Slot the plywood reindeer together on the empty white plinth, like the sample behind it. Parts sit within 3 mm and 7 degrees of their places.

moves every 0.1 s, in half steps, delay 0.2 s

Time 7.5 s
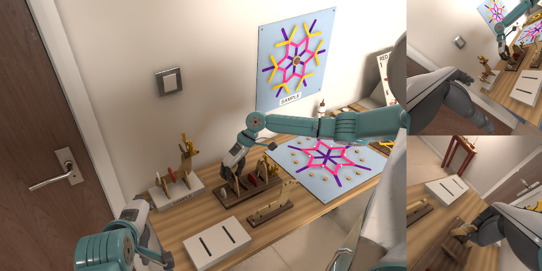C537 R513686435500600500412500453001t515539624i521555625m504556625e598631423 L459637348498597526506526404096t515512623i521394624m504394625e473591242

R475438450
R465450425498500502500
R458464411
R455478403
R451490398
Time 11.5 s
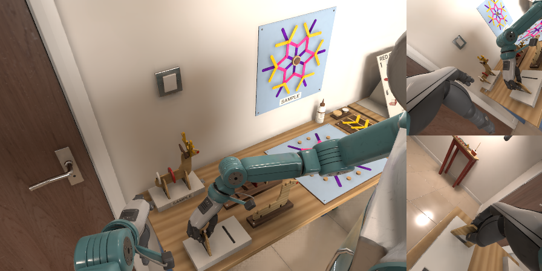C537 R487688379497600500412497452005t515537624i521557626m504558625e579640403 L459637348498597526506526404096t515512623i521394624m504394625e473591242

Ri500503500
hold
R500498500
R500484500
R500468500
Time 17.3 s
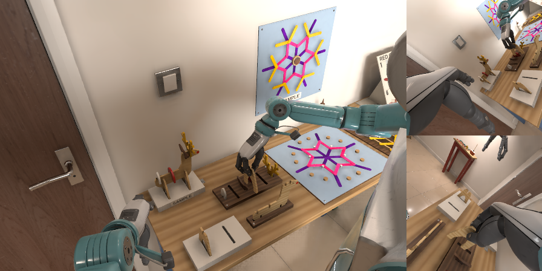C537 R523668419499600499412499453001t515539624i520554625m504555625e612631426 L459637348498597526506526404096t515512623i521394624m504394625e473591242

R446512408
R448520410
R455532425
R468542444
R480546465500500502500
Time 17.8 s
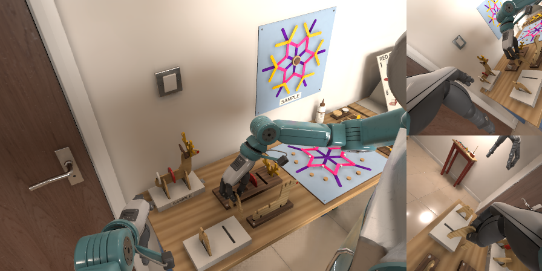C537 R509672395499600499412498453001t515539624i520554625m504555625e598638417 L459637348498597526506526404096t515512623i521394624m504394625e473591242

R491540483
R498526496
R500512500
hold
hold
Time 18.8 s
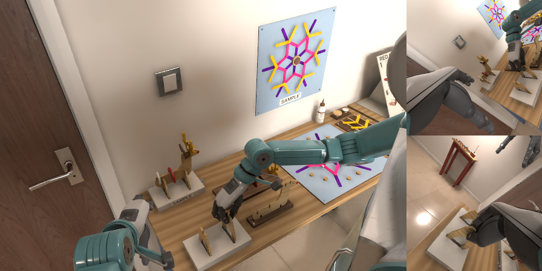C537 R505680388494600499411494454001t515539624i520554625m504555625e599642412 L459637348498597526506526404096t515512623i521394624m504394625e473591242

R500510500
R500512500
R500512498
R500514498
R500516500
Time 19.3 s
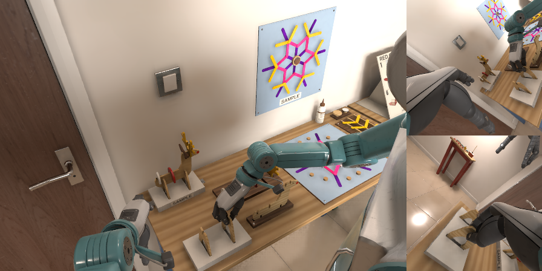C537 R505682388493600500411493455001t515539624i520554625m504555625e600642412 L459637348498597526506526404096t515512623i521394624m504394625e473591242

R500516502
R500512500
R500510500
hold
hold
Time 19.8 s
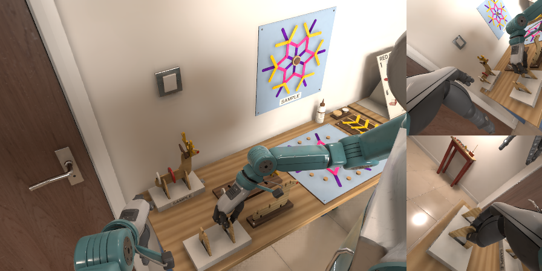C537 R505686388493600500411493455001t515539624i520554625m504555625e600643411 L459637348498597526506526404096t515512623i521394624m504394625e473591242

hold
Rt501507498i500495498m500498499
Rt499500500i500499500m500499500
Rt500499500i500501500m500501500
Rt500498500i500502500m500502500
Rt500498500i500502500m500503500
Rt500498500i500503500m500503500
Rt501496500i500506500m500504500
hold
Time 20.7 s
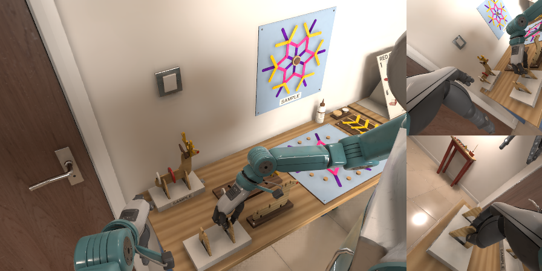C537 R505687388493600500411493455007t514536624i521557626m504558625e600643411 L459637348498597526506526404096t515512623i521394624m504394625e473591242

Rm500503500
Rt500498500
R500492500
R500478500
R500460500500504500500
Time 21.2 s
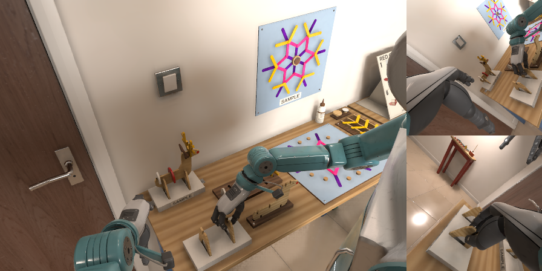C537 R505687388493600500411493455015t515532624i521562626m504562625e600643411 L459637348498597526506526404096t515512623i521394624m504394625e473591242

R502444500500508500500
R506438504500516498500
R513440509498526498500
R523452514498534498500
R535466521498538498500
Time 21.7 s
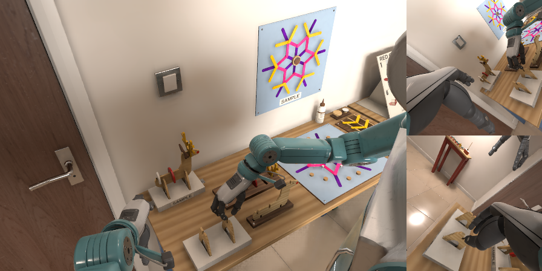C537 R506674389493600500407494463016t515531624i521562626m504562625e600642413 L459637348498597526506526404096t515512623i521394624m504394625e473591242

R540480525498538498500
R540492525498538498500
R540502525500538498500
R538506525500536498500
R538510523500536498500
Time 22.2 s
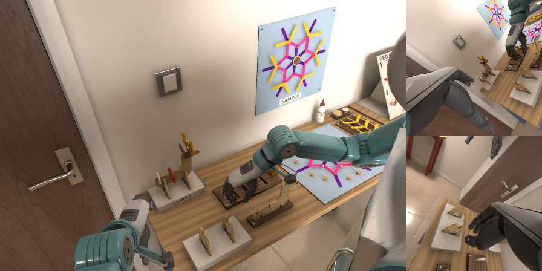C537 R515667395495600500400495496016t515531624i521562626m504562625e608643413 L459637348498597526506526404096t515512623i521394624m504394625e473591242

R536512523500538498500
R536514523498538500500
R534514522498536500500
R535516521500536498500
R535516521500536498500
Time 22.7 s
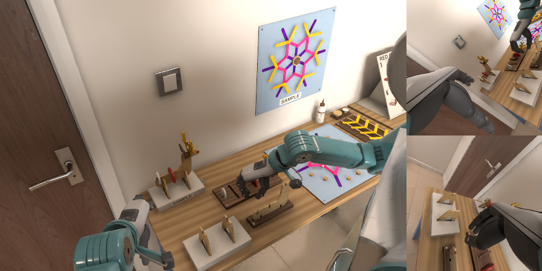C537 R526671401496600501406496533016t515531624i521562626m504562625e619647407 L459637348498597526506526404096t515512623i521394624m504394625e473591242

R535518521498536498500
R534520522498536498500e521506481
R532522522500538498500e519506481
R532526522500536498500e518508477
R535530521500536498500e518510471
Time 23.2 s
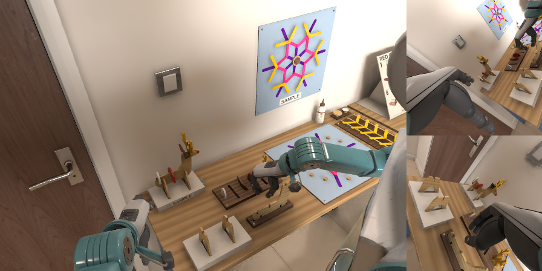C537 R535676407498600501422498562016t515531624i521562626m504562625e625649402 L459637348498597526506526404096t515512623i521394624m504394625e473591242

R533534520498536498500e518510471
R529540518498536498500
R525550516500536498500
R517556509500530498500
R508556505500516500500
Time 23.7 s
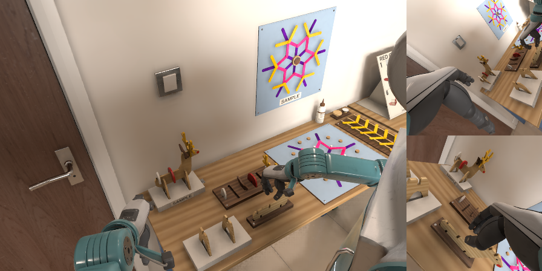C537 R543684412499600500443500582016t515531624i521562626m504562625e629651396 L459637348498597526506526404096t515512623i521394624m504394625e473591242

R502548502500506500500
R500536500
R500522498
R500510498
hold
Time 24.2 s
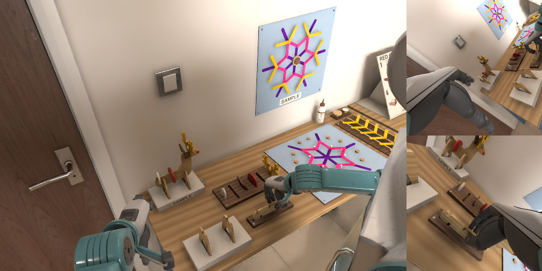C537 R545696413500600500453500588016t515531624i521562626m504562625e630653390 L459637348498597526506526404096t515512623i521394624m504394625e473591242

hold
Rt500502501i500497500m500498501
Rt500505501i500494500m500496501
Rt500505500m500495500
Rt500507500i500494500m500494500
Rt500507500i500494500m500494500
Rt500506500i500494500m500495500
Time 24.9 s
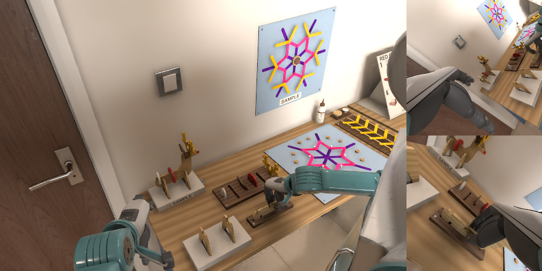C537 R545697413500600500453500588009t515535625i521558626m504559626e630653389 L459637348498597526506526404096t515512623i521394624m504394625e473591242

Rt500503499i500497499m501498499
R500502500t501509496i500494497m501497498
Rt502514494i500491495m501496497
Rt502518493i500491496m500496498
R500498500
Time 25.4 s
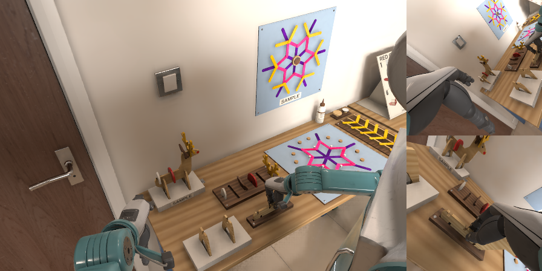C537 R545697413500600500453500588003t515537625i521553626m504555626e630653389 L459637348498597526506526404096t515512623i521394624m504394625e473591242

R500488500
R498472500t501515495i498490496
R496452498e491498513
R492434495
R481420489
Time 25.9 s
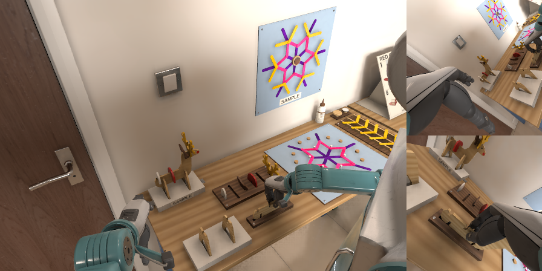C537 R545694413500600500453500588001t515539624i522554626m504555625e630653390 L459637348498597526506526404096t515512623i521394624m504394625e473591242

R463414479
R444424466502500500500
R429438459
R419458452
R411472450e399494479
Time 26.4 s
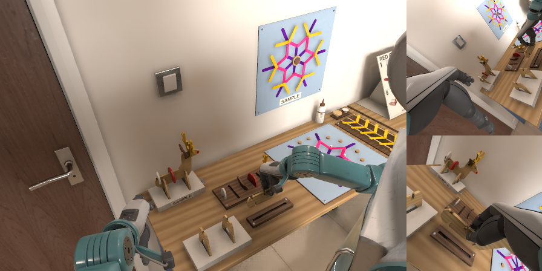C537 R537675408499600500453499588001t515539624i521554626m504555625e617654391 L459637348498597526506526404096t515512623i521394624m504394625e473591242

R409482447e406488475
R409488447502500502500e412484470
R412492446e418480470
R417496450e424472491
R433502459e439470506
